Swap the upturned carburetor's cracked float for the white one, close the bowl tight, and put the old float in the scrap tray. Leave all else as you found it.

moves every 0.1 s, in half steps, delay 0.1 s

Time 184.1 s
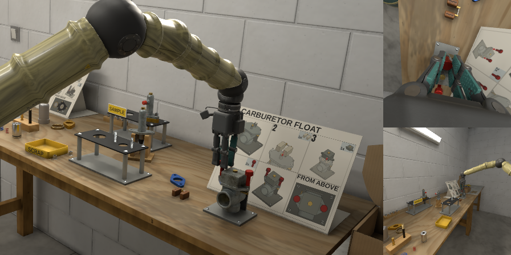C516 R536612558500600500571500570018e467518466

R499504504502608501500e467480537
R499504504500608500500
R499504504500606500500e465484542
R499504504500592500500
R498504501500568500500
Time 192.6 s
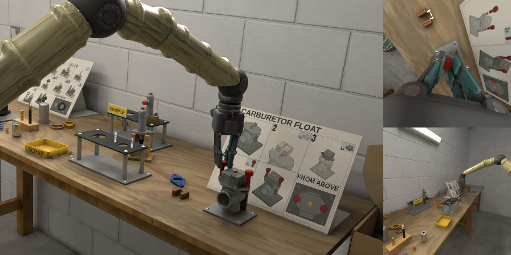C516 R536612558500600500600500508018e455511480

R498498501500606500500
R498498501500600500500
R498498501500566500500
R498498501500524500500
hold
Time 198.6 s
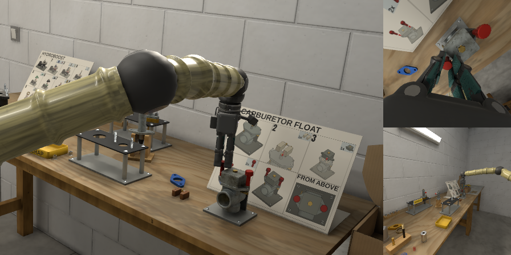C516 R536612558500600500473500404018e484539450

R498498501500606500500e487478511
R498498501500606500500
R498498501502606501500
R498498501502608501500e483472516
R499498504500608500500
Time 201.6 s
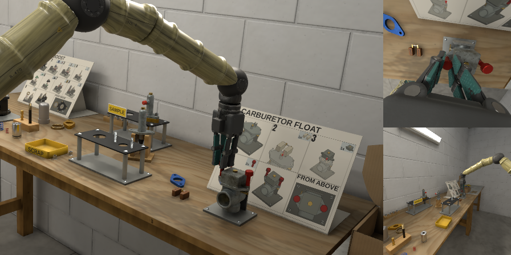C516 R536612558500600501567500426031e445510493

hold
R500500500500490500500
R500500500498450499500
R500500500498412499500
R501500498500396500500
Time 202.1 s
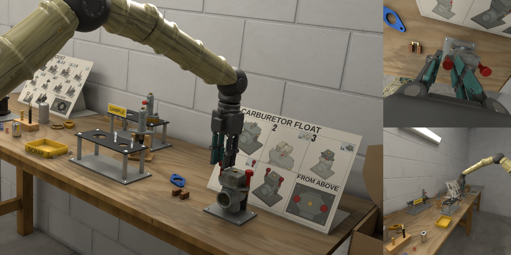C516 R536612558500600500579500439030e447510491

R501498498500392500500
R500498500500392500500e541508451
R498500501500394500500
R500502500500394500500e540516453
R500500500500394500500
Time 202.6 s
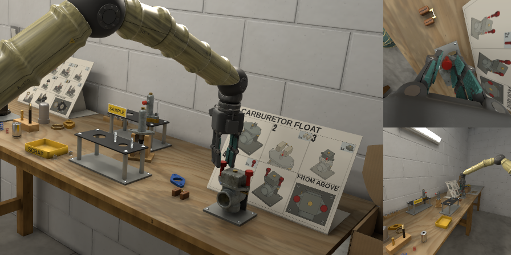C516 R536612558500600500594500535030e456511479

R500498500500394500500
R498498501500392500500e536522460
R498500501500392500500
R501502498500394500500
R500500500500394500500e530526465
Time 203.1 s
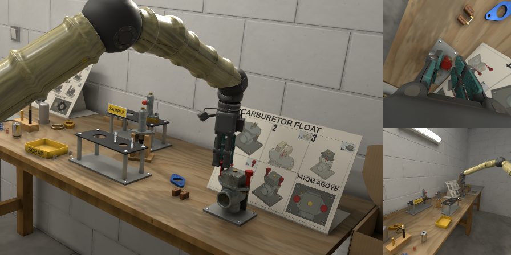C516 R536612558500600500518500598030e466517468

R499498502500394500500
R500500500500394500500e529530471
R500500500501392498500
R498500499501392498500e526528472
R498498499498394499500
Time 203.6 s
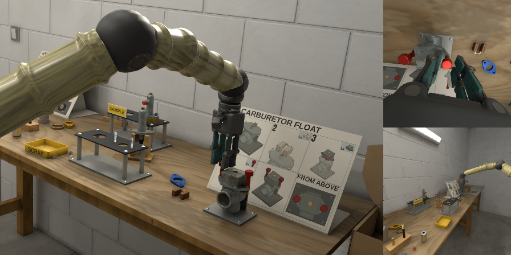C516 R536612558500600500426500567030e474524459

R499502502498394499500e524532480
R499502502500394500500
R500500500500392500500
R498498499500392500500e517528482
R498498501500394500500
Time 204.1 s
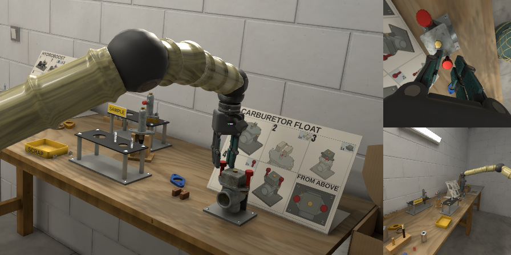C516 R536612558500600500404500471030e480532454

R500502500500394500500e517530484
R500500500501396498500
R498500499501396498500e516526488
R498498499500398500500
R500500500498398499500e513526491
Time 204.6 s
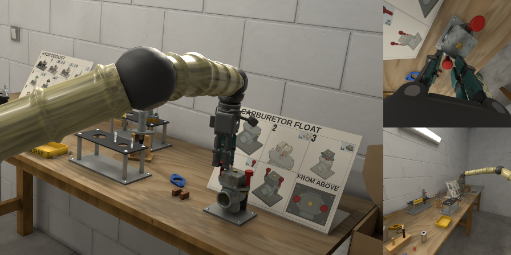C516 R536612558500600500484501401030e485541449

R499500502500398500500
R499500502500398500500
R498500499501398498500e511524491
R500498500501400498500
R500500500500430500500
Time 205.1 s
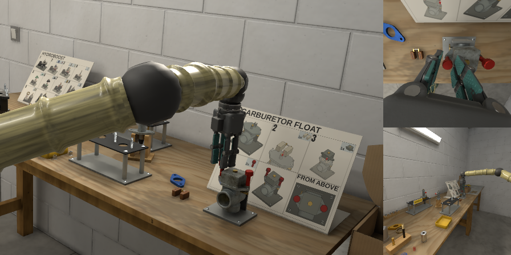C516 R536612558500600500566500425030e488546448

R498500501500470500500
R498500501
R498498499500500500479
hold
hold
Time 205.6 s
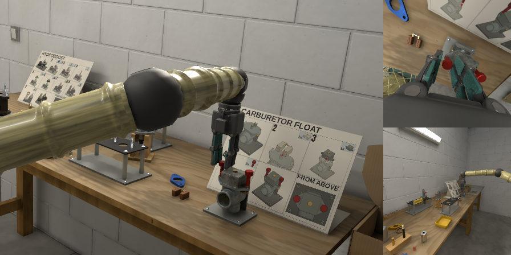C516 R536612558500600501586500449030e488547447

R499500502
R499500502500502500500
R499500502500532500500e499498502
R499500502500572500500
R499500502500596500500e492482506
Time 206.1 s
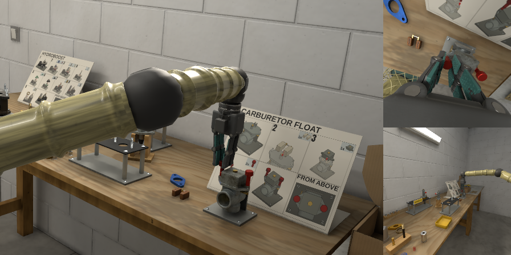C516 R536612558500600500581500441018e488547447

R499500502500602500500
R499500502499600502500
R499500502499600502500e490480508
R499500502500602500500
R499500502500604500500
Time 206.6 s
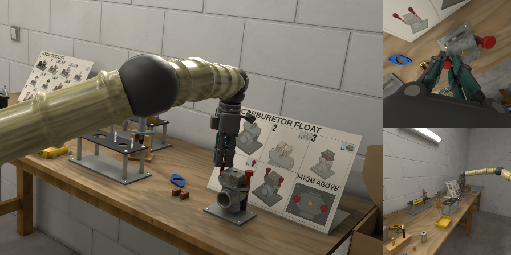C516 R536612558500600500500500400018e486541449

R499500502500606500500e487476511
R499500502500606500500
R499500502500608500500e484474512
R499500502500608500500
R499500502500606500500
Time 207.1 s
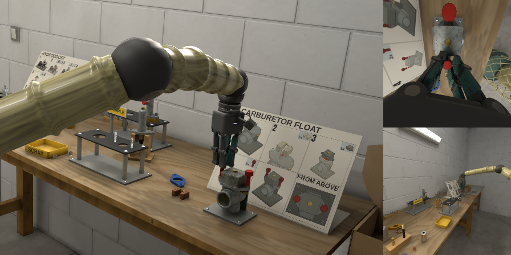C516 R536612558500600500415500448018e482534452

R499500502500606500500e481474517
R499500502499606502500
R499500502499606502500
R499500502500606500500e478472521
R499498502500606500500
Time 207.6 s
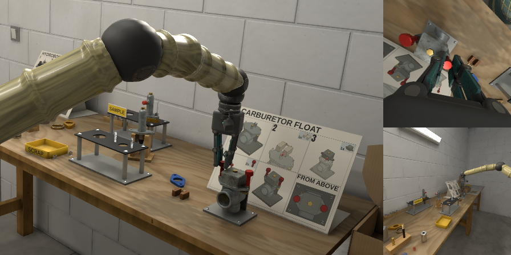C516 R536612558500600500411500545018e476526458

R499498502500606500500
R499498502500606500500e472474527
R499498502500606500500
R499498502500606500500e471476531
R499498502500608500500
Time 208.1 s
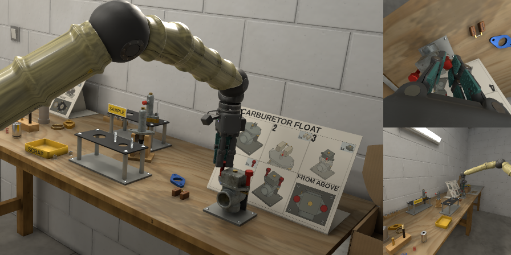C516 R536612558500600500491500600018e469519465

R499498502500608500500
R499498502500606500500e467478537
R499498502500606500500
R499498502500606500500
R499498504500606500500e465486542
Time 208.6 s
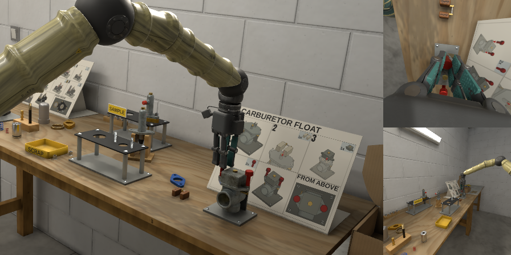C516 R536612558500600501581500559018e460513474

R499500504500606500500
R499500502500606500500
R499500502500598500500e467494543
R499500502500578500500
R498500501500562500500e464498548
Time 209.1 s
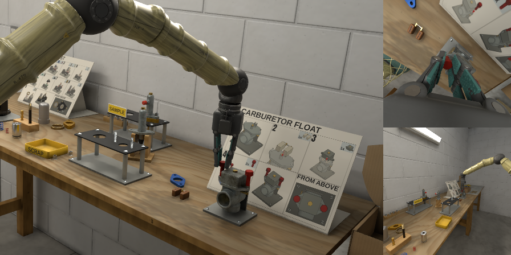C516 R536612558500600500594500466018e450510486

R498500501500556500500e451502565
R497500503498546499500e457506559
R499500504498526499500
hold
hold
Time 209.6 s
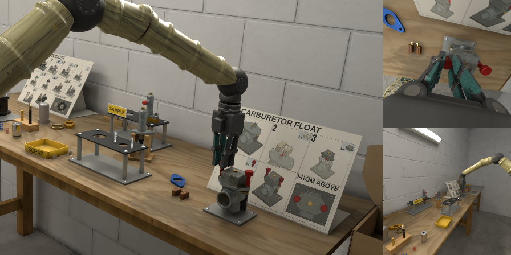C516 R536612558500600500571500430018e442510498

R499500502500502500516
hold
hold
hold
R498498499
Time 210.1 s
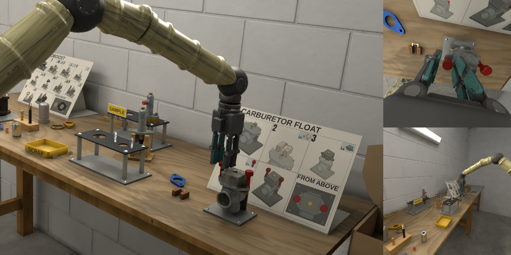C516 R536612558500600500570500429034e442511498

R498486499
R498472499
R493466502500494500500
R488468507500484500528
R475480514500454500500
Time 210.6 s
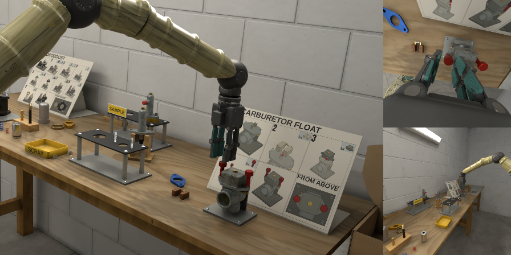C516 R535606558500600500573500431034e440509497

R463492521500420500500
R456500525500402500500
R454506525500396500500e515486463
R456514525500392500500e521492460
R456518525500392500500e525498463
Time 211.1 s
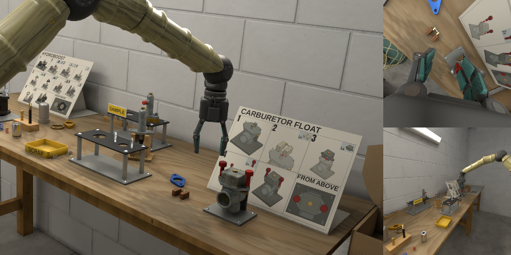C516 R523606565500600500598500517062e442504489

R458522524500394500500e528504466
R461528522500394500500e533510470
R464534519499394502500e539516471
R468538518499394502500e543522472
R473542515500392500500e545528473
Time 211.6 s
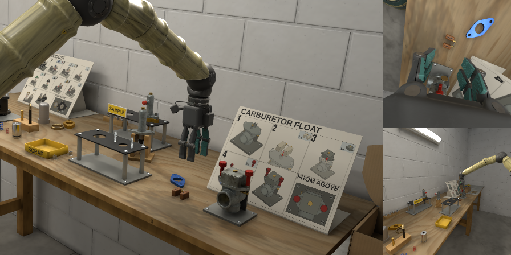C516 R514614570500600499546501589062e449506482

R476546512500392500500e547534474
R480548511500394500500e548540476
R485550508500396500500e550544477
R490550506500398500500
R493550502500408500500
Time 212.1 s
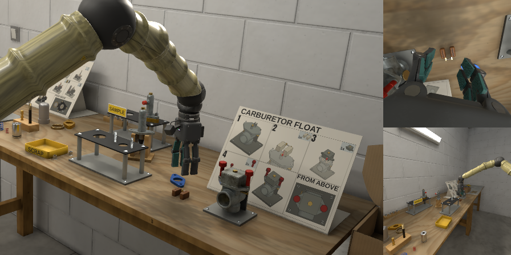C516 R508627573500600499447501585062e462516475

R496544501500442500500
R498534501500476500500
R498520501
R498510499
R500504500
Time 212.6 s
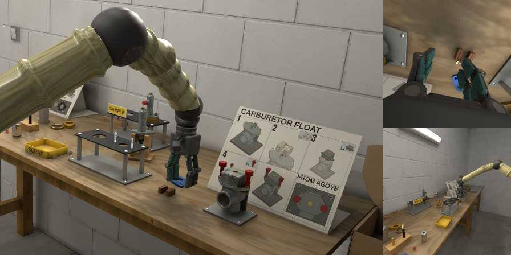C516 R508636574500600499420501560062e468523474

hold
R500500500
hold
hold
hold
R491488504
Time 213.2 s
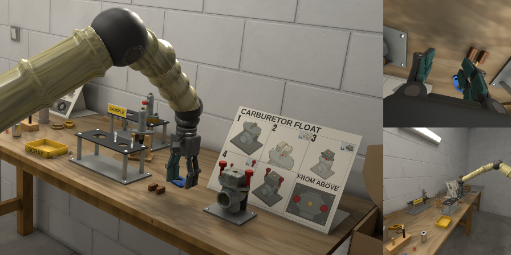C516 R508636573500600500420501560062e468523474

R478478506e495488495
R450476515
R428480521
R423494524
R436506520
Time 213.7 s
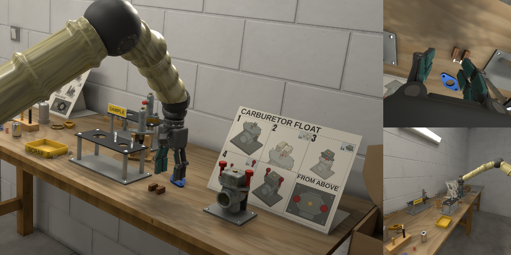C516 R496632577501600500420501560062e464519475

R466518511501502502500
R489522503
R498518499
R500510500
hold
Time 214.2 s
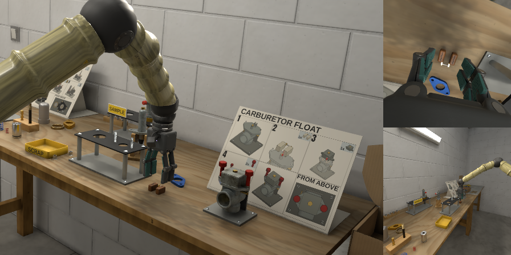C516 R489636579500600500421500561062e462518479

hold
hold
R498508501
R498520501
R499532502e508518508
R500536500e510520509
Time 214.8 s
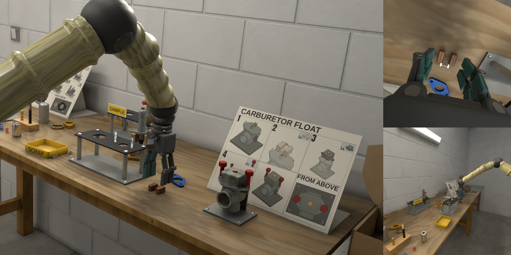C516 R489639579500600500421500561062e462519480

R500530500e506514508
R498520499e505508505
R498510499
R501506498
hold
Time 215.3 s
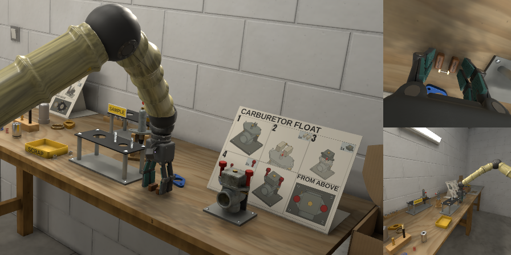C516 R489646579500600500421500561062e464522482

R500502500500498500484
hold
hold
hold
R498498499500500500497
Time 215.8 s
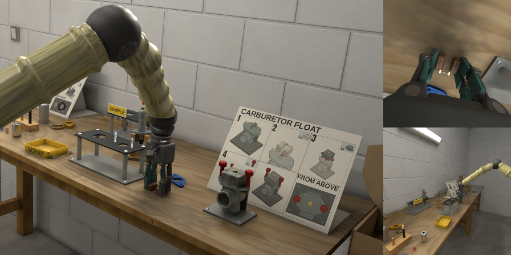C516 R489646579500600500420500560048e464523482

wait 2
R500500500
hold
R500492500
R500476500500502500500
R498452499500506500500
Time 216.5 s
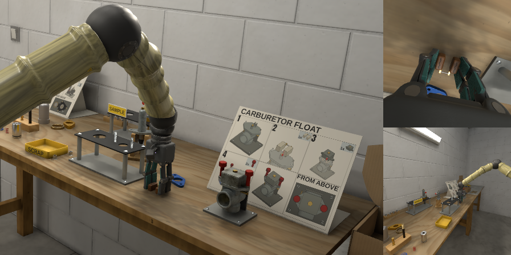C516 R489646579500600500420500560048e464522481

R496422499500514500500
R493402496500518500500e471452476
R491394493498520499500e471450471
R490394491498522499500e466448472
R486396490500522500500e462448471
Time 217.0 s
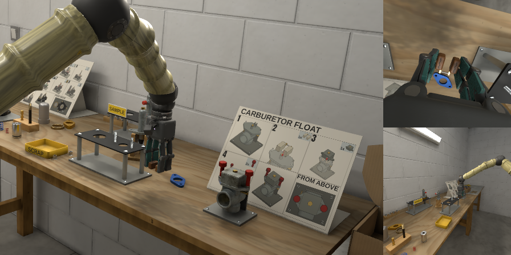C516 R488624578500600500429500570047e458511476

R482400489500520500500e462452471
R483404487500518500500
R487424488499516502500
R490452491499510502500
R495474496
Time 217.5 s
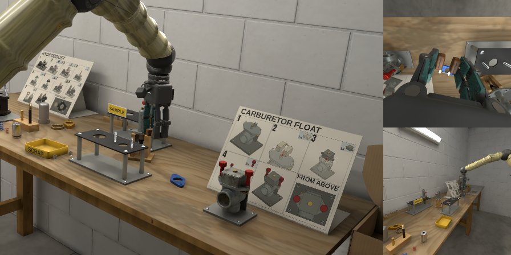C516 R484598575500600500443500582048e448498468

R496486499
R498492499
hold
hold
R500500500500502500500
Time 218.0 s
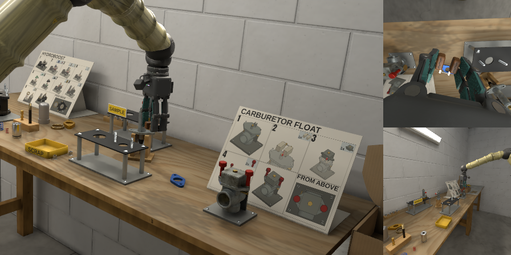C516 R483594574500600500445500583048e446496467

hold
hold
B500500503
B500500511
B500500524
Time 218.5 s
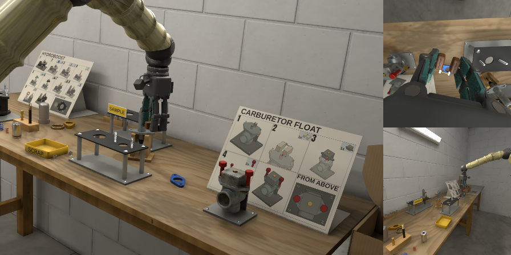C516 R482594575500600500445500584047e446496467

R497500503 B500500536
B500500547
R497500503 B500500556
B500500564
R498500501498498499500 B500500570
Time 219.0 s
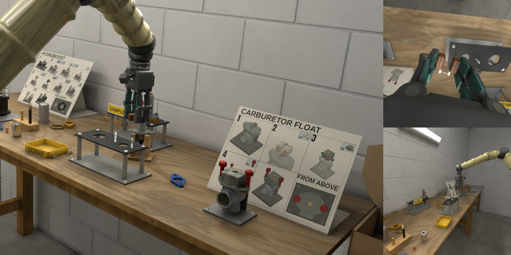C516 R464594597500600500433500574047e444496486

R498500501 B500500573
B500500575
B500500575
B500500572
B500500567
